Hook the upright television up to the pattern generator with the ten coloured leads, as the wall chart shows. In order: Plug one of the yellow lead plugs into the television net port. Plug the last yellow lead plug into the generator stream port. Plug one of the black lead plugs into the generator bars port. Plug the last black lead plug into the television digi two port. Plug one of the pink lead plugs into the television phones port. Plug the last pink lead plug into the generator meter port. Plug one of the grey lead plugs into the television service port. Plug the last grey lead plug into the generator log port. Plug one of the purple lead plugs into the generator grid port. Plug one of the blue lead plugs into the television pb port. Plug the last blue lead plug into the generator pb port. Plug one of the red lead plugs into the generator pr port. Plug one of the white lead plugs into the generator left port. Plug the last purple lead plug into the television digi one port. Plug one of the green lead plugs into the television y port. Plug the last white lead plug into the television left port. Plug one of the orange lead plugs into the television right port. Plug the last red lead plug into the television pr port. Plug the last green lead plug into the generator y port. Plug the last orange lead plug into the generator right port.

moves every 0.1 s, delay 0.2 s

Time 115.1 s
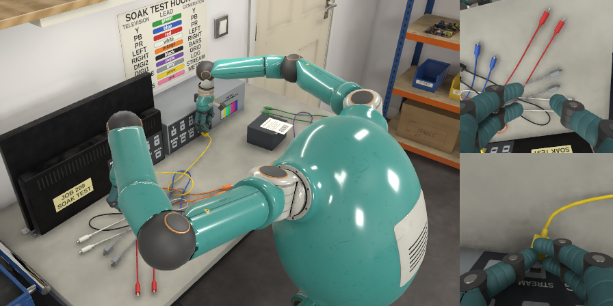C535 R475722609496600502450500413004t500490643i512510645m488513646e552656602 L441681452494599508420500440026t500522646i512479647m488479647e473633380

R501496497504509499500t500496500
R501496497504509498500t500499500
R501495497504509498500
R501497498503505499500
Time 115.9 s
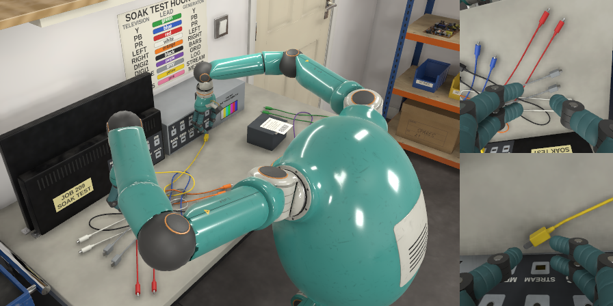C535 R476719607501599513435510425028t500477645i512522647m488522647e550652601 L441681452494599508420500440026t500522646i512479647m488479647e473633380

R506514494499523509500
R505519496499522509500
R502520499499514506500
R500518501500507503500
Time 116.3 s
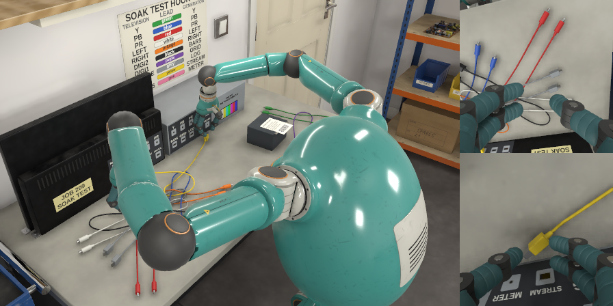C535 R478724605494599513418503443026t500478645i512521647m488521647e555655604 L441681452494599508420500440026t500522646i512479647m488479647e473633380

R499514500
R501508498
R505504497
R510502493i500501500e507495503
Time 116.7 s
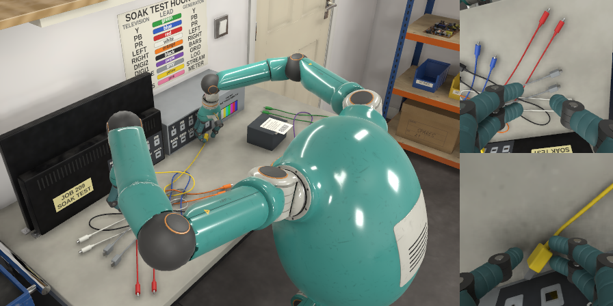C535 R477730605492599513415500448026t500478645i512520646m488521647e556658604 L441681452494599508420500440026t500522646i512479647m488479647e473633380

R513502490i500501500
R515502488
R515502488i500501501
R515501489
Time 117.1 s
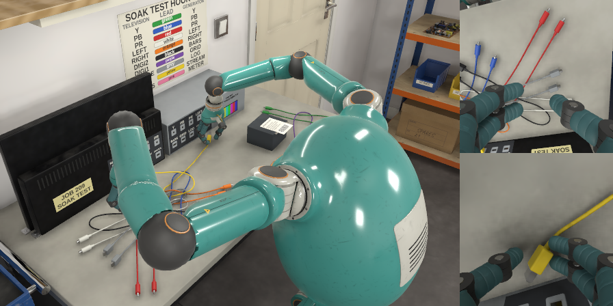C535 R482730602492599513415500448026t500478645i512520646m488521647e559656606 L441681452494599508420500440026t500522646i512479647m488479647e473633380

R514500489i500502501
R510494492499502500500
R505488496498505501500
R502487499495515505500i500500501
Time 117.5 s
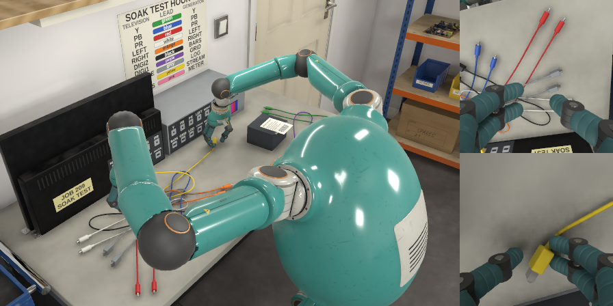C535 R487729597492599513414500449027t500478645i512522647m488521647e563655608 L441681452494599508420500440026t500522646i512479647m488479647e473633380

R501490500493526508500i500499500
R501492501492531511500e515496505
R500491501493531512500
R500491501495531513500
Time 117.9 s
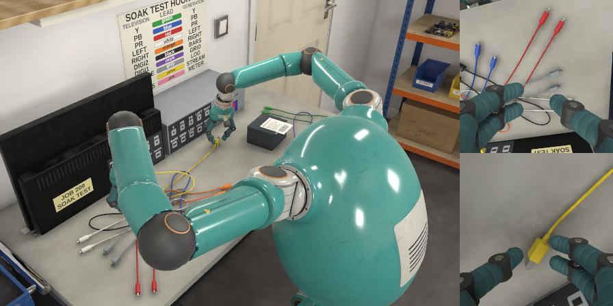C535 R488724597485599508403487480027t500478645i512522647m488521647e569653609 L441681452494599508420500440026t500522646i512479647m488479647e473633380

R499493501496529512500
R499496501498518508500
R500499500499506503500
hold
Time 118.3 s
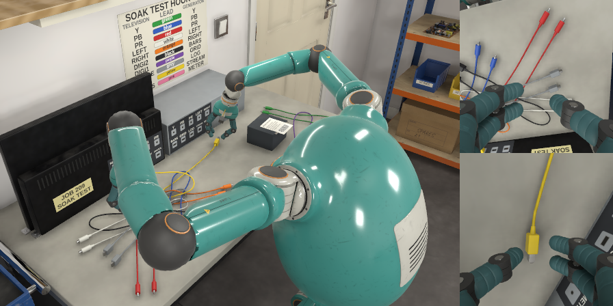C535 R487721598473596511406471518026t500478645i512521647m488521647e575652611 L441681452494599508420500440026t500522646i512479647m488479647e473633380

R500500500500500500500
hold
R500501500500501501500t500504500i500495500m500496500
R503505499502504504500t500505500m500495500
R506509499503507508500t500501500i500498500m500499500
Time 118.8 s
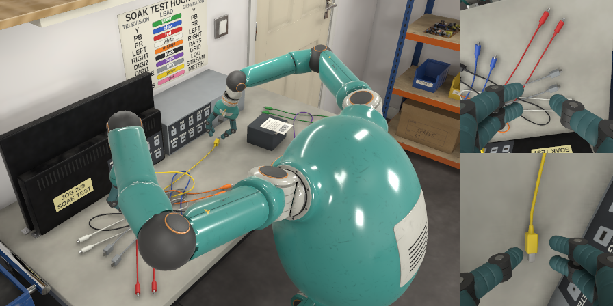C535 R487721598472595511407470520025t500478645i512520647m488520647e575653611 L441681452494599508420500440026t500522646i512479647m488479647e473633380

R507511498504508510500t500505499i500496499m500496499
R506511498503508510500t500501500i500499500m500499500
R503511498502505507500t500505499i500495499m500496499
R501512499t500509497i500492498m500493498
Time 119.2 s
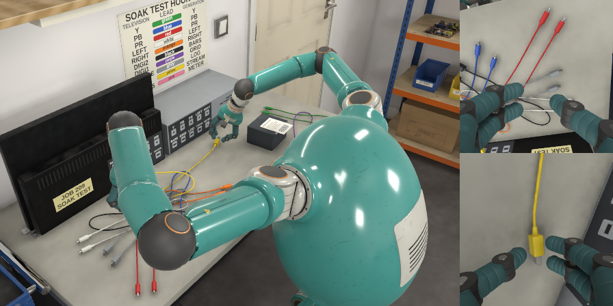C535 R489725597461590519414457528016t500483645i512516647m488516646e581655612 L441681452494599508420500440026t500522646i512479647m488479647e473633380

R500511500t500499500i500501500m500500501
R500509500t500497501m500502501
R498507501
R494506502i500503501
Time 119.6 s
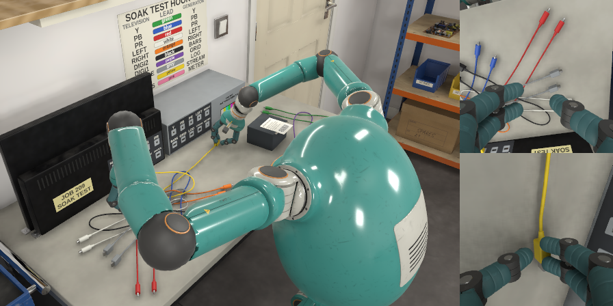C535 R490729597459589520416454529012t500485644i512514646m488514646e581658613 L441681452494599508420500440026t500522646i512479647m488479647e473633380

R492505503i500502501m500501500
R493505503i500500501
R494504503i500499501e492499499
R494504503m500498500
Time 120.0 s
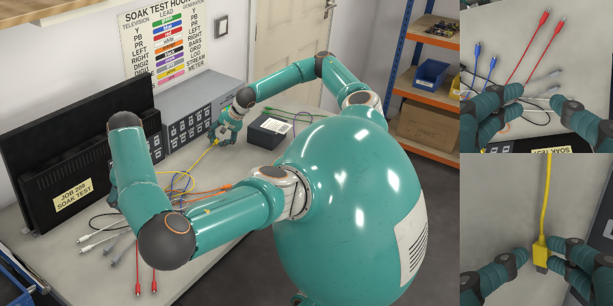C535 R487730598459589520416454529017t500484645i512518647m488518647e579659612 L441681452494599508420500440026t500522646i512479647m488479647e473633380

R494505502t500498501i500498500
R495505502t500501501m500499499
Rt500500501i500496499m500497499
R499505501t500504499i500492497m500493498
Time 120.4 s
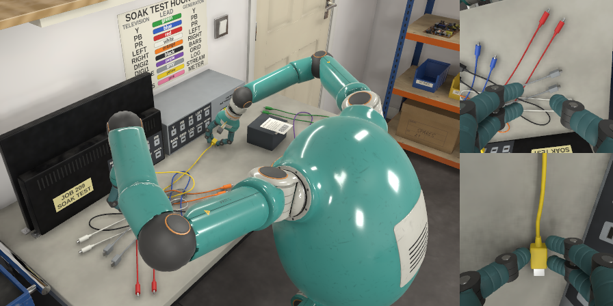C535 R484730599459589520416455529014t500486644i512517648m488518647e577658612 L441681452494599508420500440026t500522646i512479647m488479647e473634380

Rt500507497i500488495m500488496
R499504501499500498500t500508497m500488496
R498502502497500491500t500508497i500489496m500488496
R497499502495500484500i500492498
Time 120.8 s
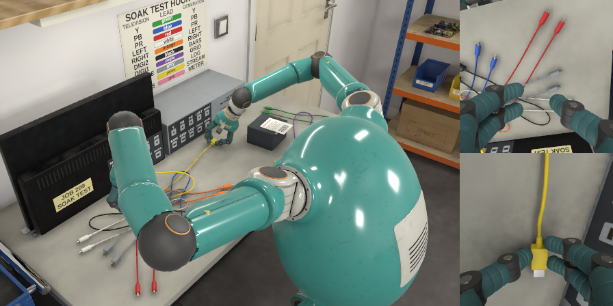C535 R484730599460589520415455529010t500488643i512514646m488517647e576659612 L441681452494599508420500440026t500522646i512479647m488479647e473634380

R497500502493500480500i500493498m500488496
R497502501493500480500
R497503501493500480500t500507497i500495498m500489496
R498504500493500481500t500508497i500491497
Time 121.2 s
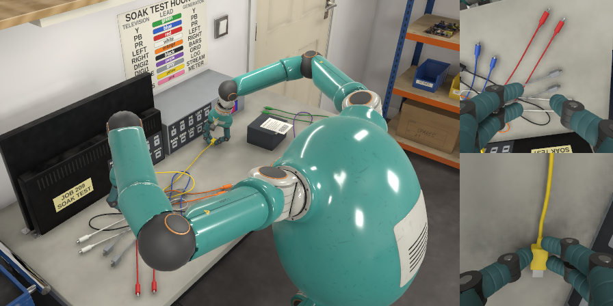C535 R483730599484598512407481531010t500488644i512513646m488517647e564657608 L441681452494599508420500440026t500522646i512479647m488479647e473634380

R499504500495500487500
hold
hold
R502504499
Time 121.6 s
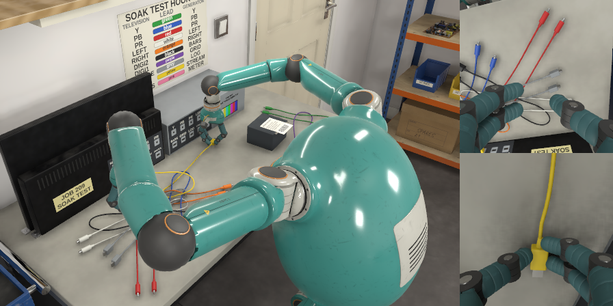C535 R482730600502600505405500532010t500488644i512512646m488517646e555658604 L441681452494599508420500440026t500522646i512479647m488479647e473634380

R502502499t500510495i500491496m500488496
R503495498t500512495i500490496m500487496
R504486497500498500500
R504478496500491500500t500510496i500492497m500489496
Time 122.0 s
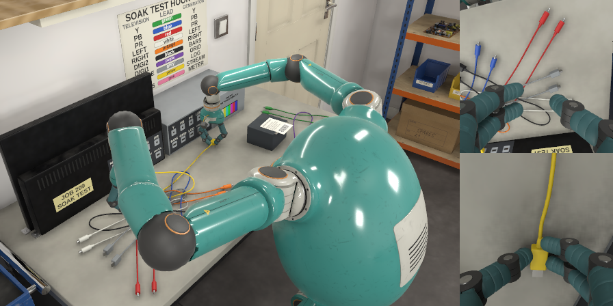C535 R483730599502600505405501532009t500488644i512512646m488516646e555658604 L441681452494599508420500440026t500522646i512479647m488479647e473634380

R505475496500481500500t500507497i500494498m500491497e507484502
R505478497500472500500e508485502
R504481498499466500500
R504483498499463499500
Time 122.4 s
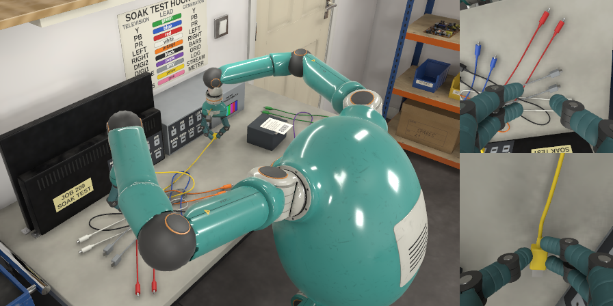C535 R485720598500600506400500507010t500487644i512512646m488516647e559652605 L441681452494599508420500440026t500522646i512479647m488479647e473633380

R504483498499462499500t500509496i500492497m500490496
R504484500499462499500t500508497i500493498m500491497
R503488503499462500500
R499499506500462500500e502499501
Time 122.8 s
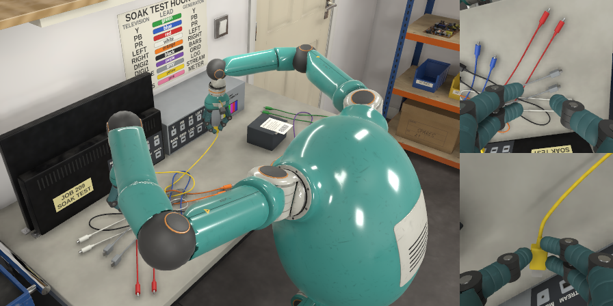C535 R487713597499600504411500453010t500487644i512512646m488516647e562650606 L441681452494599508420500440026t500522646i512479647m488479647e473633380

R495510509500464499500
R489518512500474499500
R485522514500486499500
R485522514
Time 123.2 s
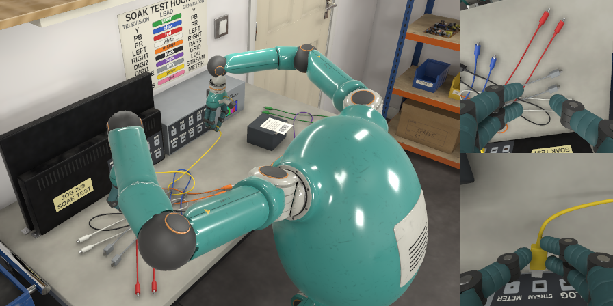C535 R485716600498600502444500417010t500487644i512512646m488516647e561652606 L441681452494599508420500440026t500522646i512479647m488479647e473633380

R487519511
R493511506
R498504502500499501500
hold
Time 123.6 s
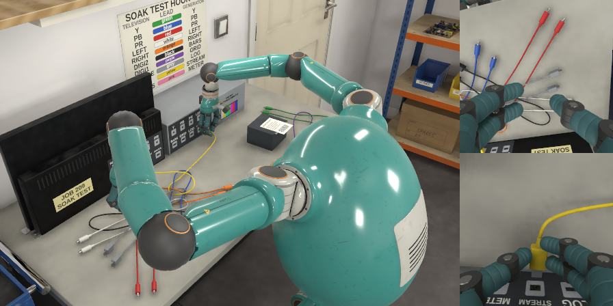C535 R479723605498600502447501415010t500487644i512512646m488516647e555657604 L441681452494599508420500440026t500522646i512479647m488479647e473633380

hold
R496500504501499501500
R492499508501499502500
R492499508
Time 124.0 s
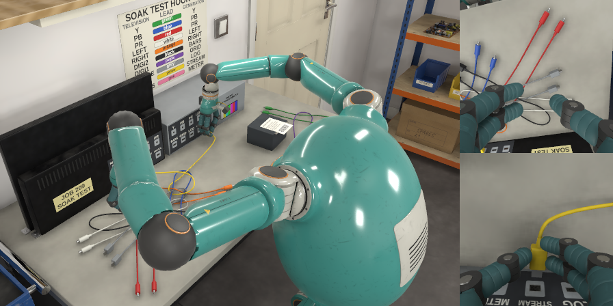C535 R479723606497600502448500414010t500487644i512512646m488516647e555657604 L441681452494599508420500440026t500522646i512479647m488479647e473633380

R495500505
R496501503
R496500502
R496500503
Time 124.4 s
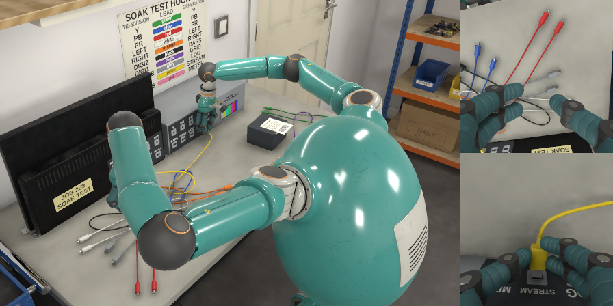C535 R476723608496600502449500414010t500487644i512512646m488516647e553658603 L441681452494599508420500440026t500522646i512479647m488479647e473633380

R496500504
Rt500510496i500492496m500491497
Rt500511495i500490495m500489496
Rt500513495i500489495m500488496
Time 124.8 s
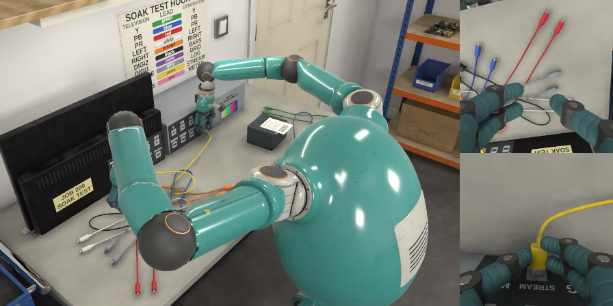C535 R475723609496600502449500414010t500487644i512512646m488516647e552658602 L441681452494599508420500440026t500522646i512479647m488479647e473633380

hold
Rt500516493i500487495m500485495
R497500503t500523487i500481491m500478490
R496500504t500525486i500479490m500477489
R495501504m500476489
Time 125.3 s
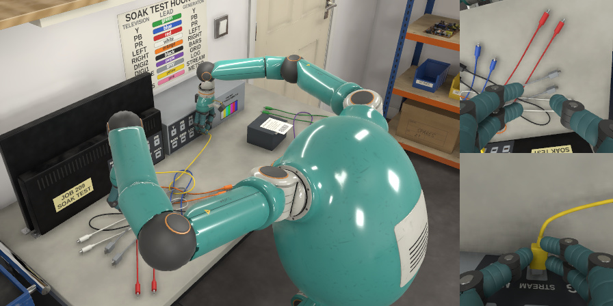C535 R475723609496600502449500414008t500488644i512512646m488516647e552658602 L441681452494599508420500440026t500522646i512479647m488479647e473633380

R494500505
R493500506
R492501507500500501500
R491501508
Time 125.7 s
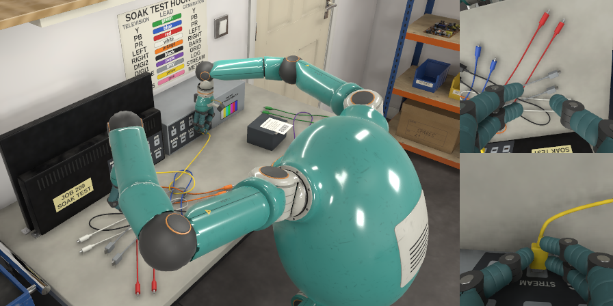C535 R474723609497600502449500414008t500489644i512512646m488516647e550658601 L441681452494599508420500440026t500522646i512479647m488479647e473633380

R492501507
hold
hold
hold
